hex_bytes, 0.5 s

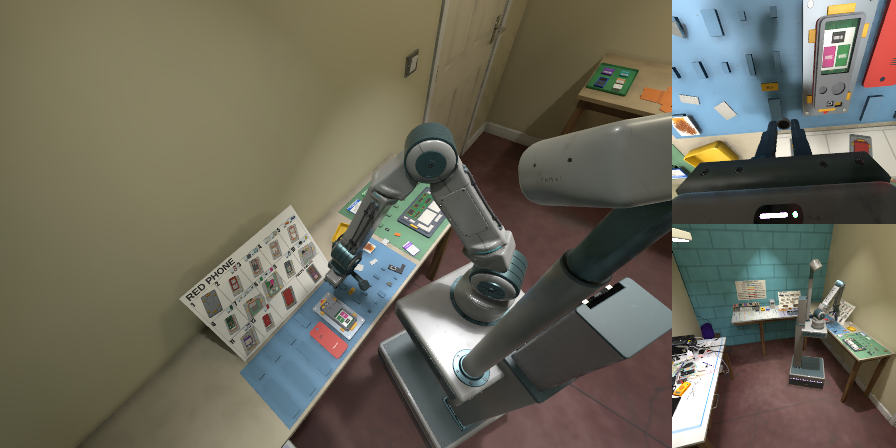R -67 915 474, -17 97 15, -65 0 -76, 19. Base. Camera 985, -7 79 62, 100 8 0

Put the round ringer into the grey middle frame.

994BB28AF80D80A7F3D68800800800
